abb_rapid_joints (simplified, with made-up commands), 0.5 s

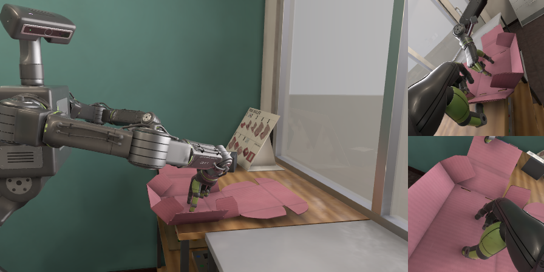R joints 81 20 -99 64 129 -61 -52, 492 -17 18, -29 2 -96, 6 100 0, 44, tips 15 5 125, 16 83 126, 7 44 72, -10 40 65, -21 39 59. L joints 53 70 -61 114 112 -39 -44, 434 174 109, 15 -33 -93, -36 86 -37, 28, tips 16 -17 107, 16 -76 108, 6 -44 74, -10 -40 66, -22 -39 60. Torso joints 350. Base. Camera 303 -1099 444, 20 96 -17, 98 -20 2
T_ROB_R: MoveAbsJ [80.6,20.3,-99.0,63.6,128.5,-61.4,-52.1], v10, fine, tool0;
T_ROB_R: g_MoveTo 43.9;
T_ROB_R: Set_thumb [15.3,4.7,124.6];
T_ROB_R: Set_index [15.6,83.3,126.0];
T_ROB_R: Set_middle [6.6,43.7,72.5];
T_ROB_R: Set_ring [-9.6,40.0,65.2];
T_ROB_R: Set_little [-21.5,38.8,58.5];
T_ROB_L: MoveAbsJ [53.3,69.9,-61.2,113.9,112.3,-39.0,-43.8], v10, fine, tool0;
T_ROB_L: g_MoveTo 27.8;
T_ROB_L: Set_thumb [15.9,-17.3,106.5];
T_ROB_L: Set_index [16.0,-76.5,107.9];
T_ROB_L: Set_middle [6.4,-43.8,74.0];
T_ROB_L: Set_ring [-9.7,-40.4,65.9];
T_ROB_L: Set_little [-21.6,-39.1,59.6];
Set_torso [350.4];
Set_base [0.0,0.0,0.0];

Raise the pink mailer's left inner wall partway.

T_ROB_R: MoveAbsJ [80.0,19.7,-99.8,63.2,128.0,-61.4,-52.1], v20, fine, tool0;
T_ROB_R: g_MoveTo 47.5;
T_ROB_R: Set_thumb [14.9,4.5,124.5];
T_ROB_R: Set_index [15.1,89.9,125.9];
T_ROB_R: Set_middle [6.7,43.7,71.9];
T_ROB_R: Set_ring [-9.6,40.0,65.3];
T_ROB_R: Set_little [-21.3,38.8,58.5];
T_ROB_L: MoveAbsJ [64.1,60.0,-66.7,118.4,94.6,-39.0,-18.7], v200, fine, tool0;
T_ROB_L: g_MoveTo 27.2;
T_ROB_L: Set_thumb [15.5,-17.7,106.3];
T_ROB_L: Set_index [16.3,-76.0,107.2];
T_ROB_L: Set_middle [6.4,-43.7,74.0];
T_ROB_L: Set_ring [-10.2,-40.2,66.0];
T_ROB_L: Set_little [-20.9,-39.0,59.5];
Set_base [0.0,0.1,0.0];
